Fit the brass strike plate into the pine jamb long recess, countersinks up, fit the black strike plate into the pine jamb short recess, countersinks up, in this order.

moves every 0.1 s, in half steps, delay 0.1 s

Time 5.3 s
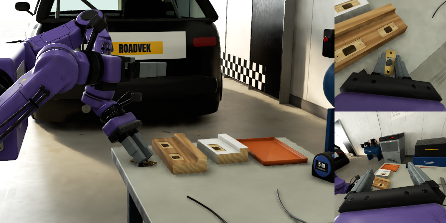C513 R493548541575507566566499425094e392595474 L488619602560572465450500414027e442539694

L502454506501512502500
L502446512501522502500
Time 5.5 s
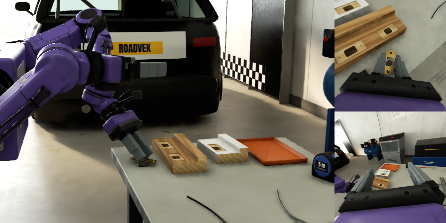C513 R493548541575507566566499425094e392595474 L488617602560572464449500414027e441538694

L506442519503530501500
L512452530503538501500
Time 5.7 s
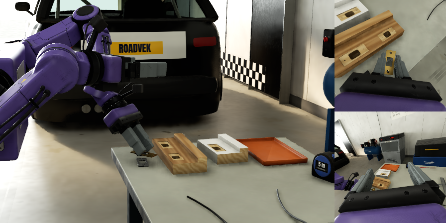C513 R493548540575507566566499425094e392595474 L489611603556572460442500418027e436534699

L517464539503542503500
L522478549501544504500
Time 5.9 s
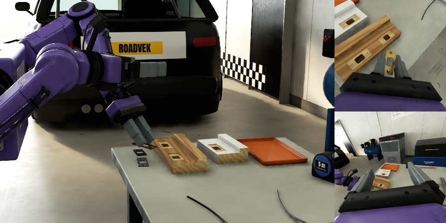C513 R493548541575507566566499425094e392595474 L489608605553573456436501424027e434533701

L527486556501544502500
L529494562501544502500
